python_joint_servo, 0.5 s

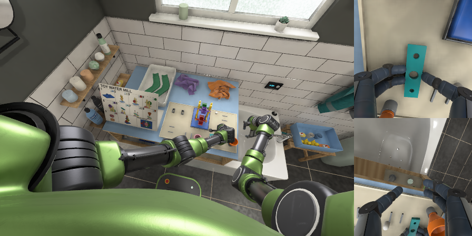R joints 23 12 80 24 -66 131, 553 -388 66, -8 -7 -99, -93 -36 10, 42, tips 0 -30 145, 12 29 146, -12 29 147. L joints -51 34 34 -43 -52 -101, 495 -201 9, 0 0 -100, 100 8 0, 27, tips 0 24 129, 12 -20 131, -12 -21 131. Torso joints 821. Base. Camera 98 11 929, 47 10 -88, 21 -98 0
right.servo_j([0.394, 0.208, 1.393, 0.418, -1.156, 2.282])
right.gripper.move(0.042)
right.move_thumb(0.000, -0.030, 0.145)
right.move_index(0.012, 0.029, 0.146)
right.move_middle(-0.012, 0.029, 0.147)
left.servo_j([-0.897, 0.599, 0.592, -0.752, -0.906, -1.769])
left.gripper.move(0.027)
left.move_thumb(0.000, 0.024, 0.129)
left.move_index(0.012, -0.020, 0.131)
left.move_middle(-0.012, -0.021, 0.131)
torso.move(0.821)
base.move(0.000, 0.000, 0.000)

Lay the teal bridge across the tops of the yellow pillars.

right.servo_j([0.347, 0.311, 1.328, 0.550, -1.476, 1.640])
left.servo_j([-0.893, 0.549, 0.727, -0.703, -0.970, -1.847])
left.gripper.move(0.005)
left.move_thumb(0.000, 0.014, 0.124)
left.move_index(0.012, -0.013, 0.127)
left.move_middle(-0.012, -0.014, 0.127)
